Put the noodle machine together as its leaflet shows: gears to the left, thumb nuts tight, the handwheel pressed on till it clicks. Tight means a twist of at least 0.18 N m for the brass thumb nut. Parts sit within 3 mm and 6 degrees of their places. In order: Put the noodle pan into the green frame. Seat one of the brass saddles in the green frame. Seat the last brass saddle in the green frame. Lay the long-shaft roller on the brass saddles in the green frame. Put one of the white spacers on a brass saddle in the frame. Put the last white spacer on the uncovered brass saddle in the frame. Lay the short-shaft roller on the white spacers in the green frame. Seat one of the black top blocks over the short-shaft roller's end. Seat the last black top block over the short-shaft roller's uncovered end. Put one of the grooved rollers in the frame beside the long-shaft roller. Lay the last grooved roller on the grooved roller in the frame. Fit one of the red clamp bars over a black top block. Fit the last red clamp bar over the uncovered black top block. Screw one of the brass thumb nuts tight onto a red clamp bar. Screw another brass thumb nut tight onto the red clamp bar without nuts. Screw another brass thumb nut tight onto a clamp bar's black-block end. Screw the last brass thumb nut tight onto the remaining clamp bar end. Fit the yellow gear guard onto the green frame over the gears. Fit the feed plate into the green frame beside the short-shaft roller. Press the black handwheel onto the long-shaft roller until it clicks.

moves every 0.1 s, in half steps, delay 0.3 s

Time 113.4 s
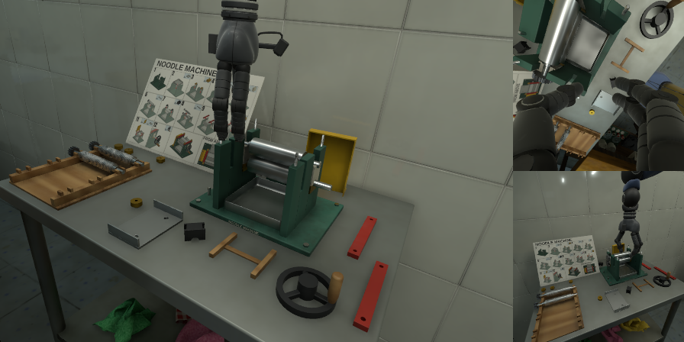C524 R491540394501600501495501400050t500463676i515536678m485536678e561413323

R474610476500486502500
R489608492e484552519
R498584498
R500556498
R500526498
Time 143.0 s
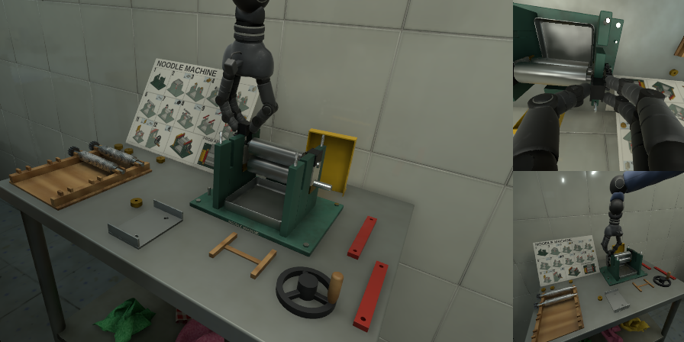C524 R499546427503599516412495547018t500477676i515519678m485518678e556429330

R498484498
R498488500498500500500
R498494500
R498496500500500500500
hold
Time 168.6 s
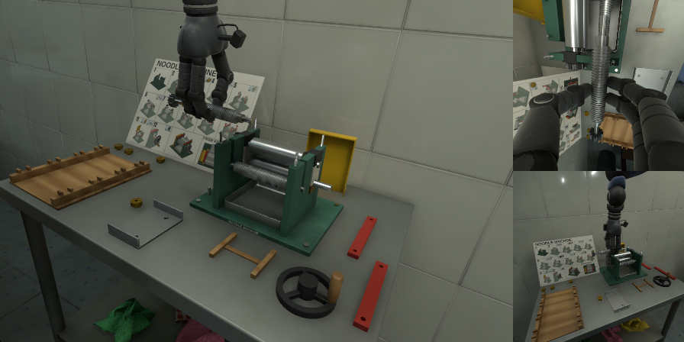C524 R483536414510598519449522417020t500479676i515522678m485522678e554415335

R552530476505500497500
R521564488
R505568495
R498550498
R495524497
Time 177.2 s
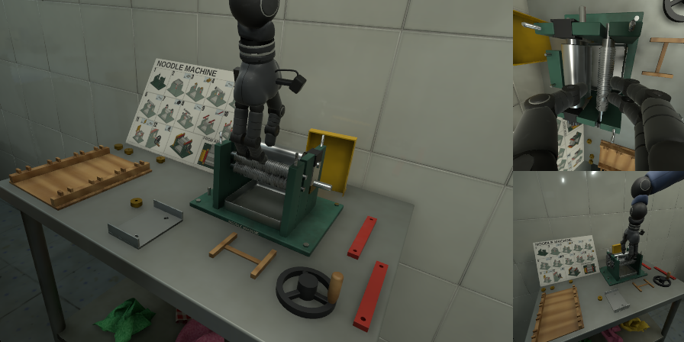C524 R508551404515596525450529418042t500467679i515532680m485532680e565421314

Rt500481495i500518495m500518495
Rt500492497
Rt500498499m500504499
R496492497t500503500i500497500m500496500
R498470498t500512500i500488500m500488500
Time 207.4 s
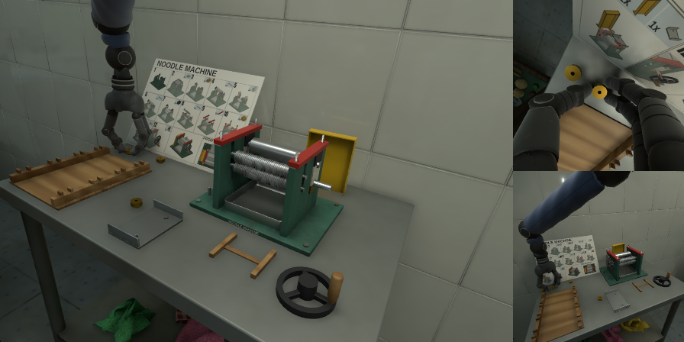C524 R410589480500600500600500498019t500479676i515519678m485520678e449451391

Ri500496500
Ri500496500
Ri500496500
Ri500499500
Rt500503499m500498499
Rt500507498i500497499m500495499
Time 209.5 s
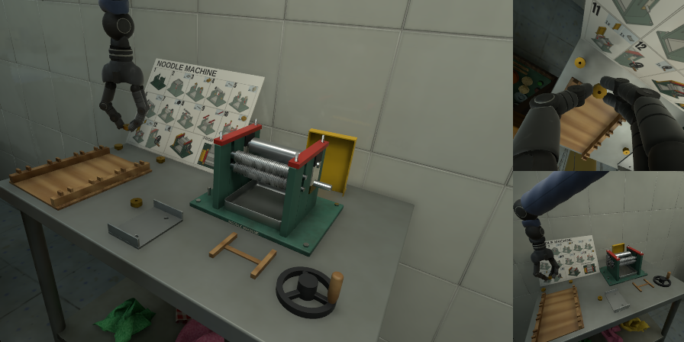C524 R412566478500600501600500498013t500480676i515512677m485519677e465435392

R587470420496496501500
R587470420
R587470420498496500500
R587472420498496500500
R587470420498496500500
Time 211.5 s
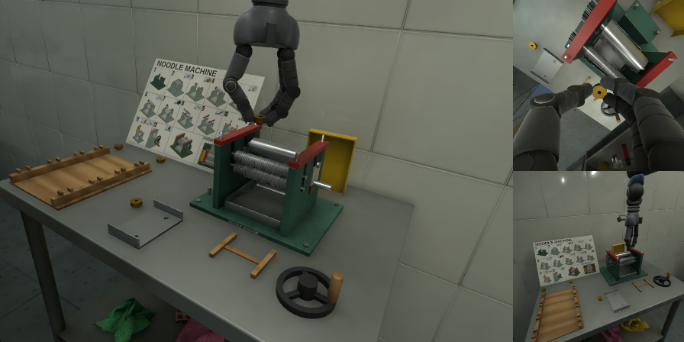C524 R507532395500600501599500511013t500480676i515512677m485519677e566409312

R521540478i500494498m500493498
R506550491
R501546496
R498524498
hold
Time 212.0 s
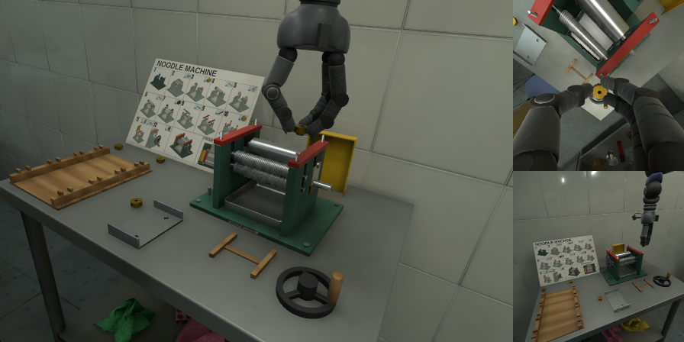C524 R522533382500600501599500513013t500480676i515512678m485519678e573412294

hold
hold
hold
hold
R498498500
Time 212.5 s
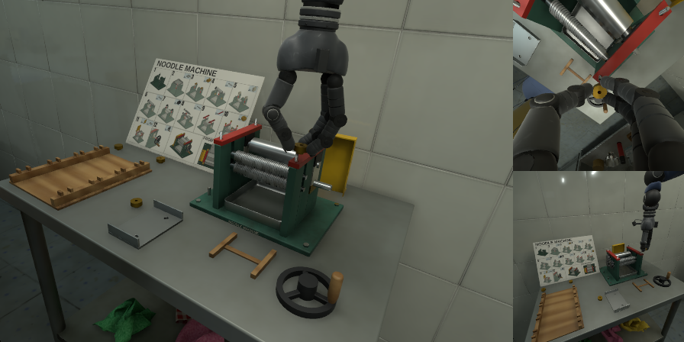C524 R523540382500600500599500513013t500480676i515512678m485519678e572413294

R496498499
hold
hold
hold
R498498502500496500500
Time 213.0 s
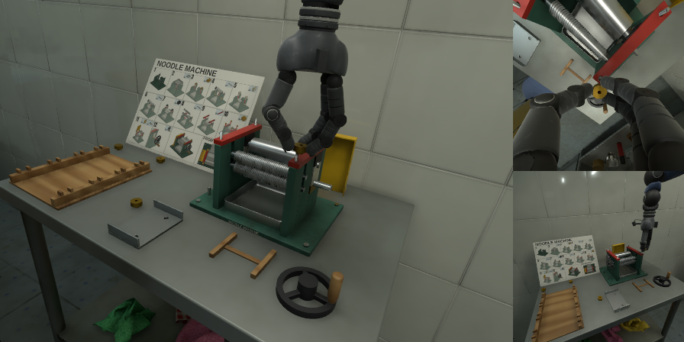C524 R523540382500600500599500513013t500480676i515512678m485519678e572413295

R499500506500490500500
R498500508500486500500e498496512
R496500509500484500500e497494514
R496498509500480500500
R496500507500476500500
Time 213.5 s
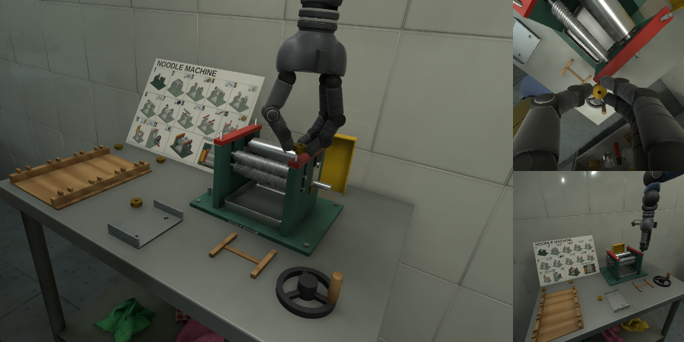C524 R523540383500600500598500518013t500480676i515512678m485519678e572413296

R497500505500482500500
R498502502500492500500
R496502497
R496504497
R498506498
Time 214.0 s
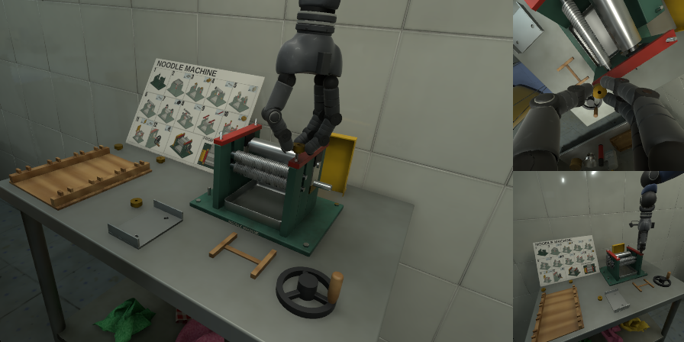C524 R523541386500600500594500534013t500480676i515512678m485519678e571412299

R498508498
R498506498
R496506499
R496506497
R498506498
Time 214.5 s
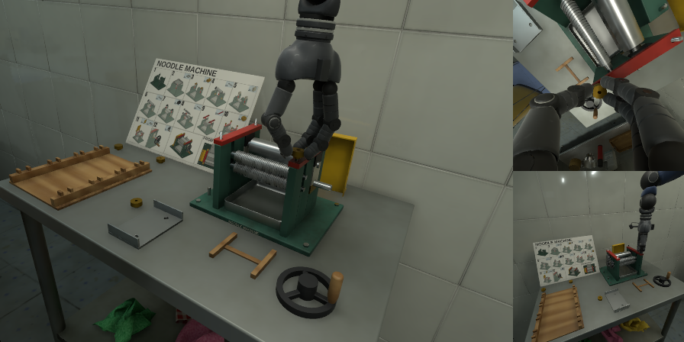C524 R523544386500600500594500534013t500480676i515512678m485519678e571413300

R498506498
R498496498
hold
hold
hold
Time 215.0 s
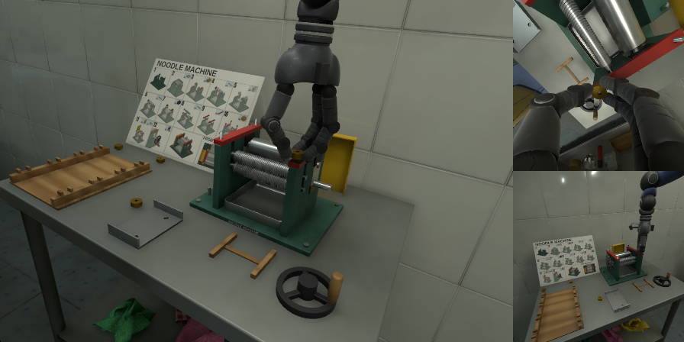C524 R522545386500600500594500534012t500480676i515512678m485518677e571414300

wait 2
R498498498500522498500
R498498498500548498500
R500498498500572500500
R500498498500586500500
R500498498500592500500e500504502
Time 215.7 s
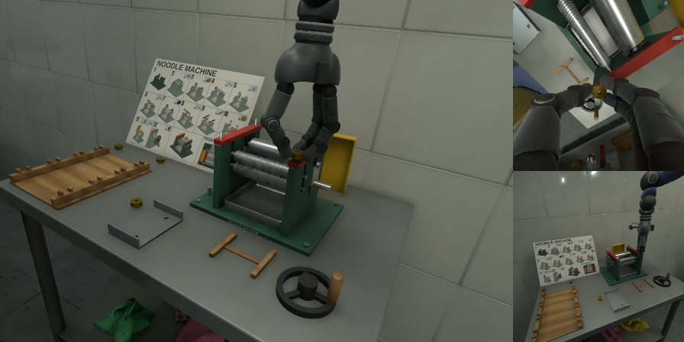C524 R523544386500600500596500528013t500480676i515511678m485518677e571414300

R500498498500594500500
R500498498500596500500
R500498498500594500500
R498498498500594500500e500504500
R498498498500594498500
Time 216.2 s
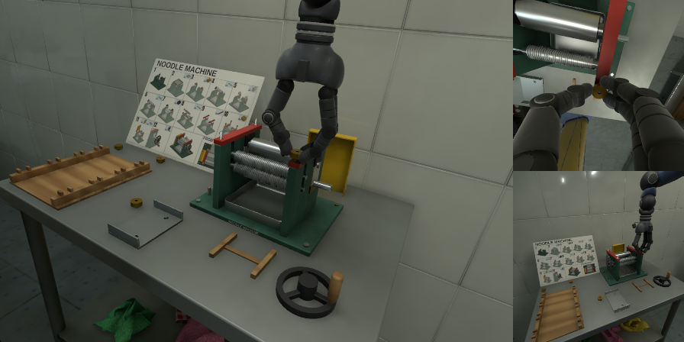C524 R523545386500600500587500451013t500480676i515511678m485518677e571415299

R498498498500596498500
R498498498500596500500
R499498496500594500500e500504500
R499498496500594500500
R496498497500594500500
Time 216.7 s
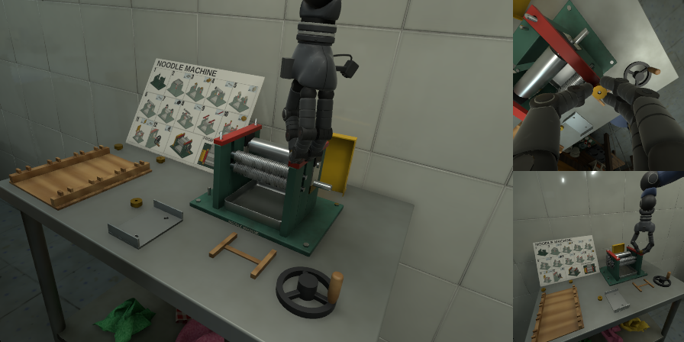C524 R524545386501600500516500401013t500480676i515512678m485518678e571417298

R496498497500594500500
R496498497500594500500e500502500
R496498497500596500500
R496498497500594498500
R496498497500594498500
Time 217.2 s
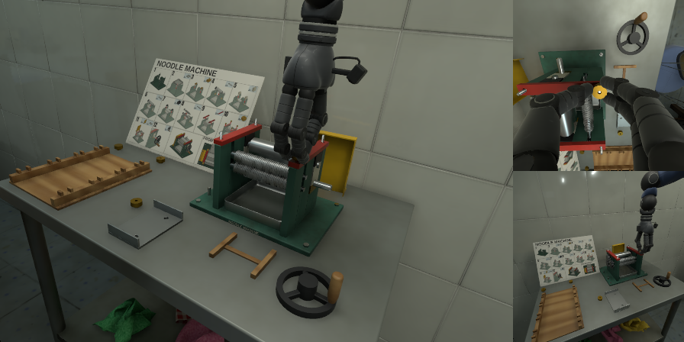C524 R524545385500600500433500426013t500480676i515512678m485518678e571418297

R496498499500594500500e500504500
R496498499500594500500
R496498499500596500500
R496498499500594500500e500502500
R496498499500596500500
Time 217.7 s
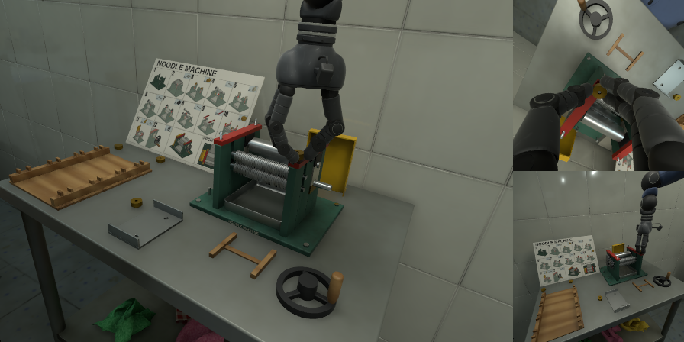C524 R524545384500600500400500506013t500480676i515512678m485518678e572419297

R496498501500594498500
R498498502500596498500
R498498502500596500500e500502500
R498498502500594500500
R498498502500594500500
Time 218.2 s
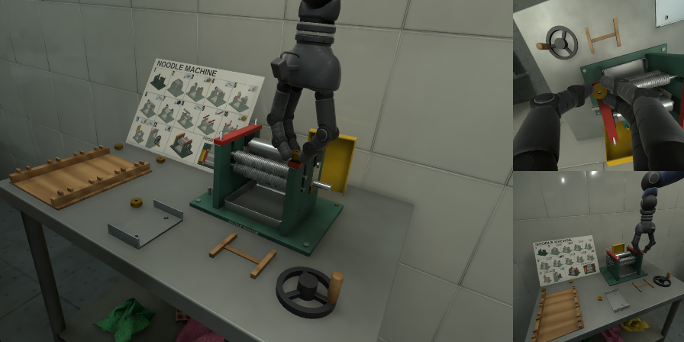C524 R523545384500600500442500582013t500480676i515512678m485518677e572420297

R498498502500594500500
R500496500500594498500e500502500
R500498500500586498500
R500498500500572500500
R500496500500542500500
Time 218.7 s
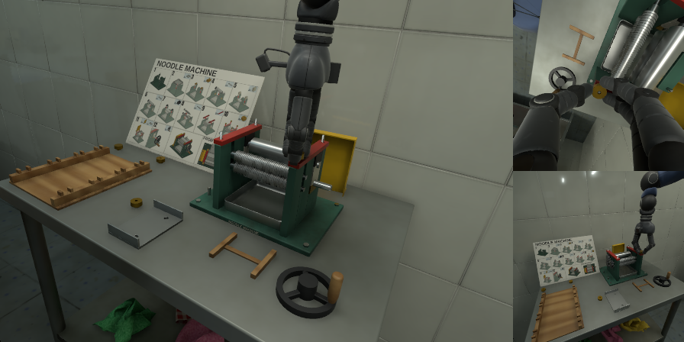C524 R522545385500600500528500596013t500480676i515511678m485518677e571421297

hold
R498498498
hold
Rt500506498i500496498m500495498
R501496494500492500500t500502500i500499500m500499500
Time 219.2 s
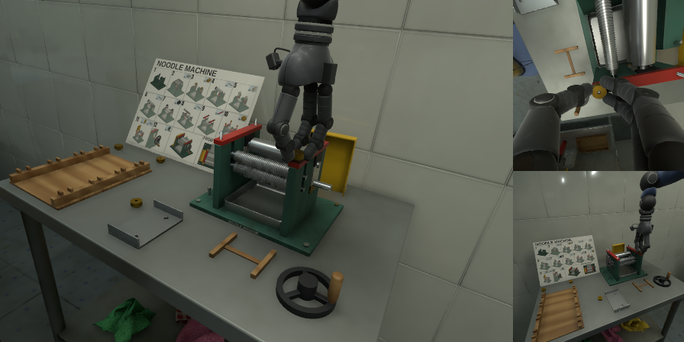C524 R522545385500600500573500569013t500479676i515511678m485518677e571422297

R502496492500480500500t500499500i500501500m500501500
R502496492500450500500t500498500i500502500m500502500
R502494492500420500500t500496500i500503500m500504500e503492495
R501492494500408500500t500495500i500504499m500505500e500492500
R501492496500406500500i500510499m500506500e500494502
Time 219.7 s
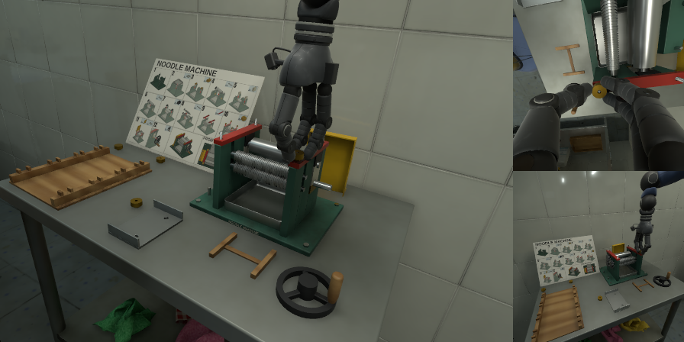C524 R523545385500600500564500577015t500478676i515513678m485519678e571421297

R501494496500406500500t500499500i500510499m500503500
R498496498502406500500i500509499
R498494500502406500500i500502500
R500496500500406500500i500499500
R500498500500408498500e499492506
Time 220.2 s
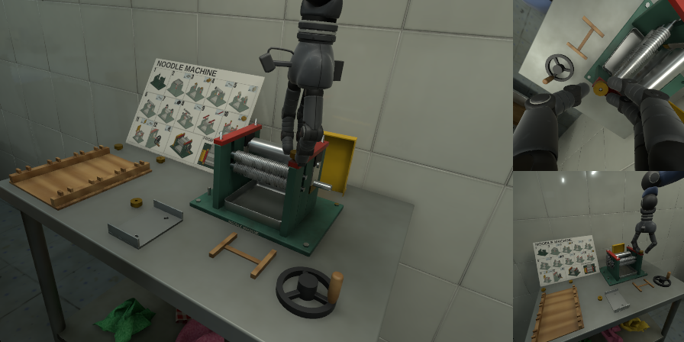C524 R524544384500600500483500599029t500474676i515525678m485525678e572420296

R498498500500408498500i500498500
R498496502500406500500
R498496500500406500500
R498496500500408500500
R498496500500408500500e499494504
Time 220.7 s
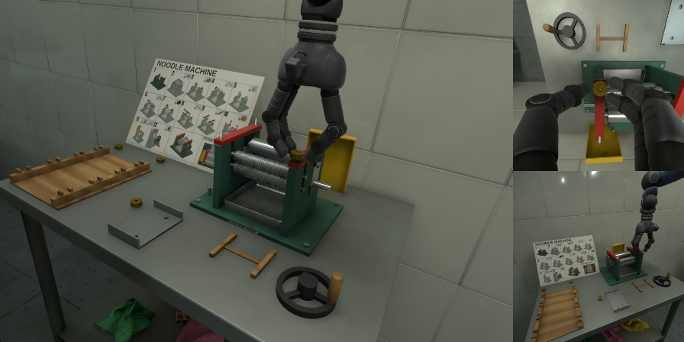C524 R524544385500600500418500557029t500474676i515526678m485525678e572419296

R498496500500408500500
R496496501500406500500
R496498499500408500500
R496496499502408500500e500496502
R496496497502408500500
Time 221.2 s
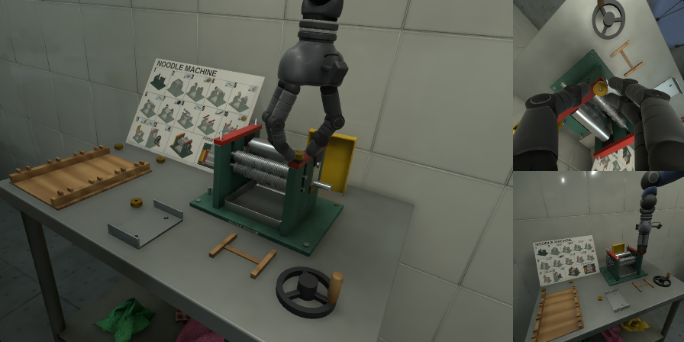C524 R524544385500600500407500464028t500474676i515525678m485525678e572418297

R496496499500406500500
R496498497500404500500
R496498499500402500500e499494504
R496496497500404500500
R494494499502404500500
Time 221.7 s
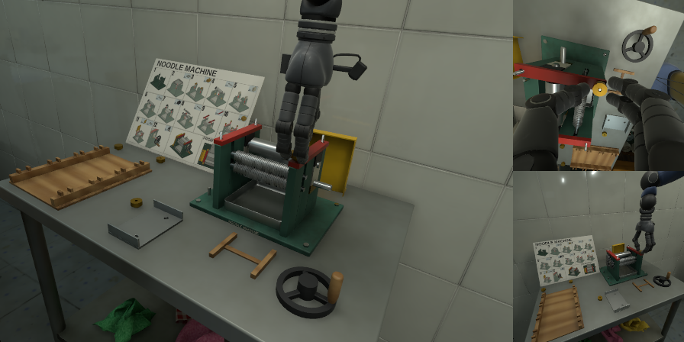C524 R523544386500600500470500405028t500474676i515525678m485525678e571417298

R495496497502404500500
R496498497500402500500e499494504
R496498497500402500500
R496496497502402500500
R497496495502404500500
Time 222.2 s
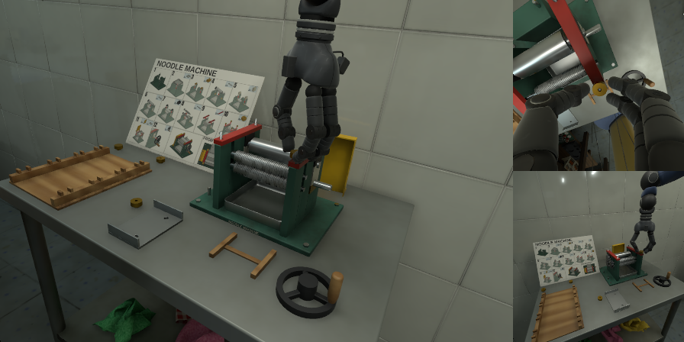C524 R523544385500600500557500418028t500474676i515525678m485525678e571416298

R497496495500406500500e499494504
R497496495500410500500
R498496498500414500500
R499498496500432500500
R498496498500466500500
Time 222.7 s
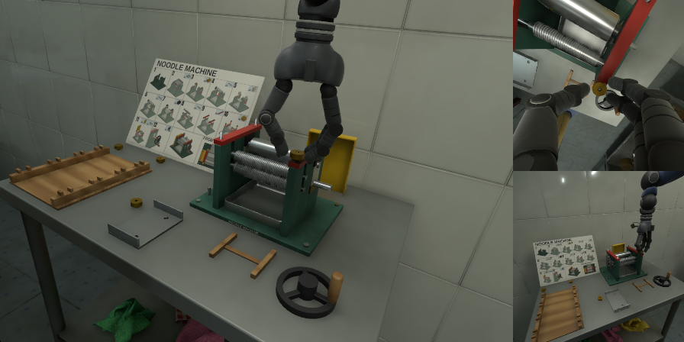C524 R523544385500600500600500495028t500474676i515525678m485525678e571415299

hold
hold
R496498497500500500500
hold
Rt500504500i500496500m500496500
R496500497500502500500
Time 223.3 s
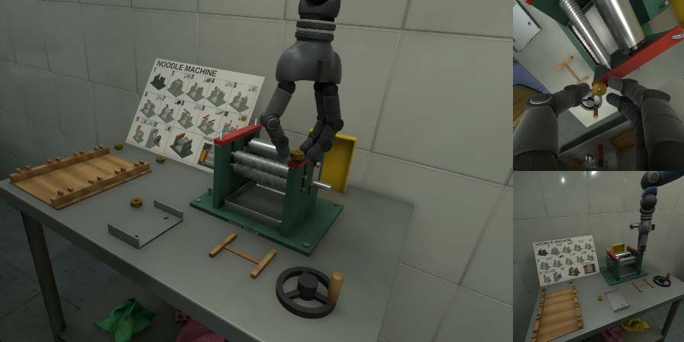C524 R523544385500600500594500534028t500474676i515525678m485525678e571414299

R496502497502504500500t500504500
R498500498502506498500t500504500i500496500m500496500
R498498498500510498500t500504500m500496500
R496498499500518500500t500499500i500496500m500496500
R496498499500534500500t500499500i500496500m500496500e499498504
R498496500500564500500t500502499i500499500m500499500
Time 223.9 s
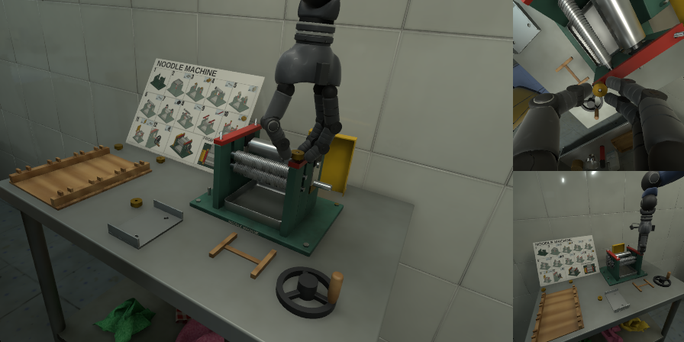C524 R523545385500600501595500532020t500478676i515521678m485520678e571415298

R498496500500586500500t500507498i500498499m500498499
R498496500500594500500t500510497i500496498m500495498
R498496500500596500500t500510497i500495498m500494498e500504502
R498496500500596500500i500494498m500493498
R500496498500596500500
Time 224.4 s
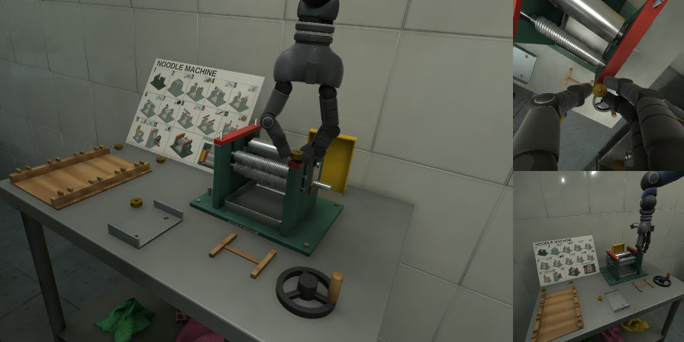C524 R523545385500600500599500485015t500480676i515517678m485518678e571415299

R500496498500596500500
R500496498500596500500e500502502
R500496498500596500500
R500496498500596500500
R501496496500594500500
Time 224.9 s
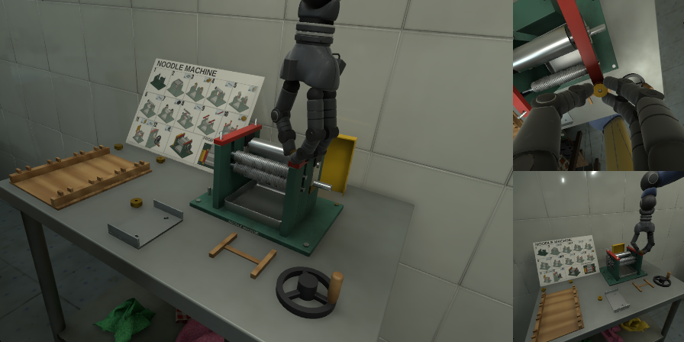C524 R523545386500600500549500413013t500481676i515517677m485517678e571417298

R501496496498596500500e500502502
R499496496498596500500
R499496496500596500500
R499496496500596500500
R499496496500596500500e500502500
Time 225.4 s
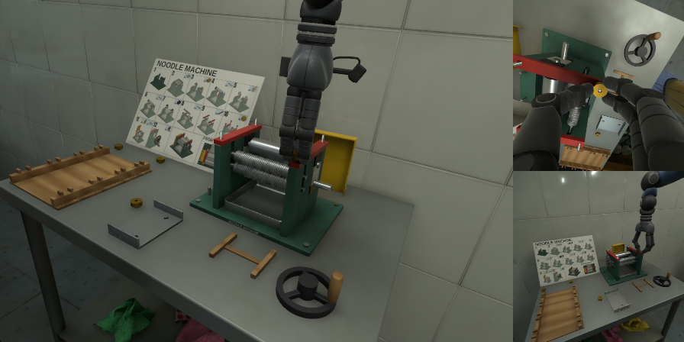C524 R523545386500600500462500407013t500481676i515517677m485517678e571417298

R499496496498596500500
R497496495498596500500
R497496495500594500500
R497496495500596500500e500502498
R497496495500596500500
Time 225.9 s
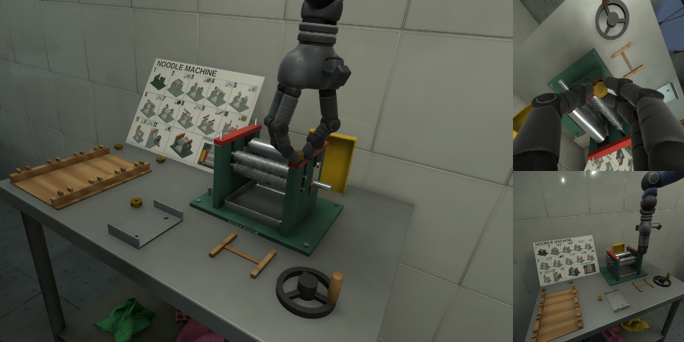C524 R524545385500600500403500474013t500481676i515517677m485517678e572418297

R497496495500596500500
R497496495500594500500
R496496497500596500500
R495496497500596500500e500498502
R495496497500596500500
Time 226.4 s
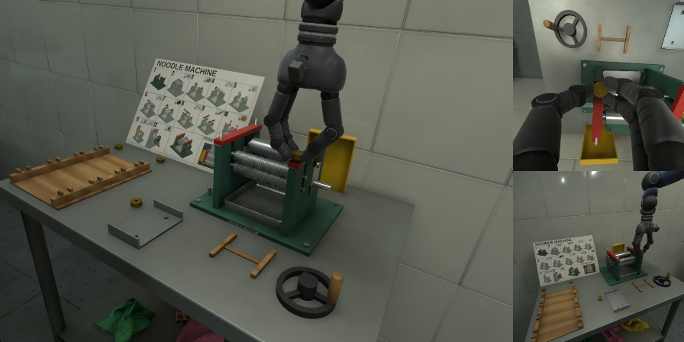C524 R524545385500600500415500552013t500481676i515517677m485517678e572419296

R496496499500594500500
R496496499500596500500
R496496499500596500500
R496494499500592500500
R496496499500584500500e500500502
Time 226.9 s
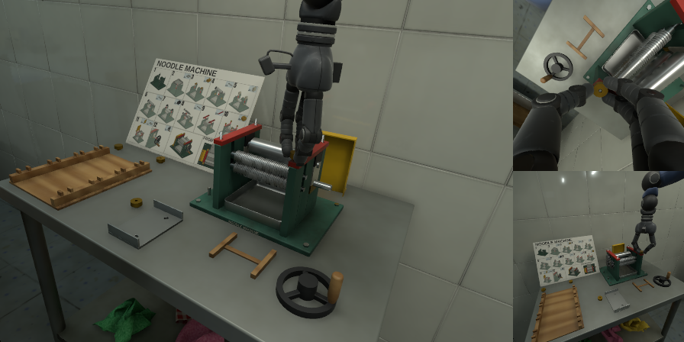C524 R523545384500600501497499600013t500481676i515517677m485517678e572420296

R496496499500564500500
R498494500500532500500
R498496498
hold
R498496498500500500500
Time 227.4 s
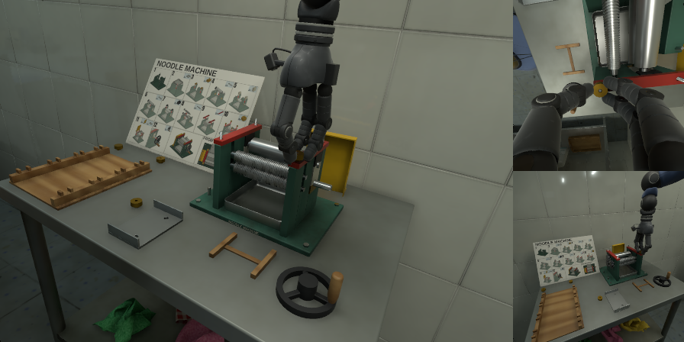C524 R523545384500600500570500572013t500481676i515517677m485517678e572421296

R498496498500498500500t500505498i500497499m500496498
R498494498500492500500t500501500i500499500m500499500
R498494498500472500500t500499500i500501500m500501500
R498494498500440500500t500497500i500503500m500503500
R499492496500416500500t500496500i500504500m500504500
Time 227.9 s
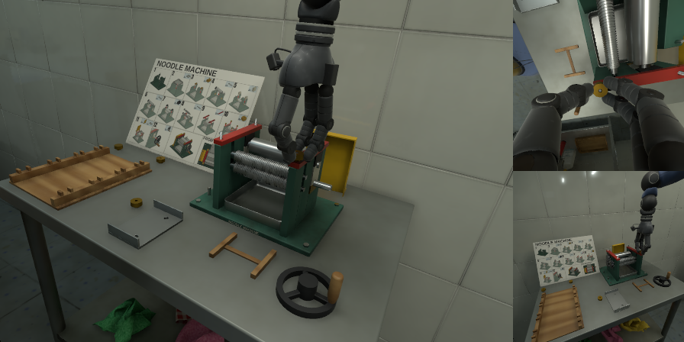C524 R523545384500600500571500570014t500481676i515517677m485517678e572421296

R501492496500408500500t500495500i500506500m500507500e500494502
R500494498502408500500t500496500m500507500e500494500
R498494500502406500500m500504500
R498496498500406500500m500501500
R500496498500408498500e500498502
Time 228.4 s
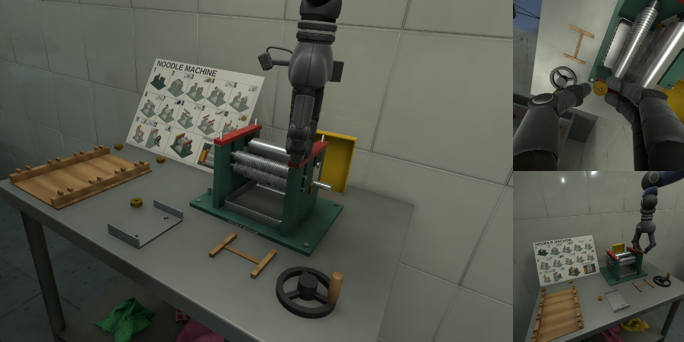C524 R523544384500600500513500599025t500476677i515523678m485523678e572420296

R500498500500408498500
R498496500500406500500
R498496500500408500500e499496504
R500496500500408500500
R498496500500406500500
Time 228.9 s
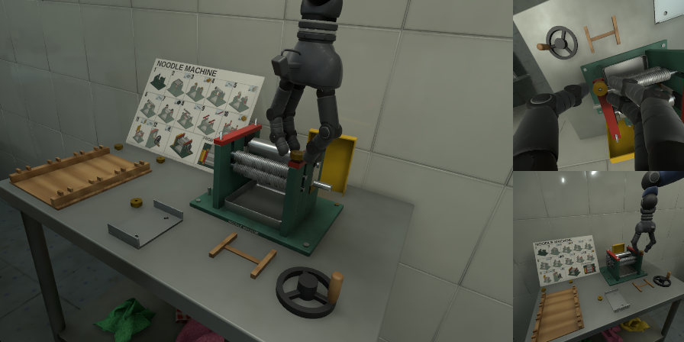C524 R524544385500600500431500573028t500474677i515525678m485525678e572420296

R498498500500408500500e500498502
R498498500502408500500
R496496499502408500500
R496496499500408500500e499492506
R496496501500406498500
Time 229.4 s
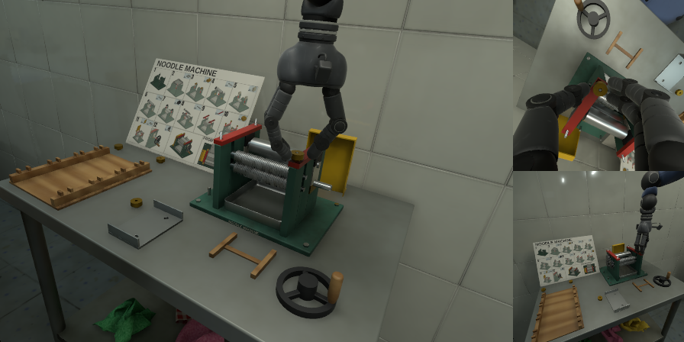C524 R524544385500600500400500493028t500474677i515525678m485525678e572419297

R496496501500406498500
R496496497500408500500
R496496497500406500500
R496496497500404500500e499494504
R496496499502404500500
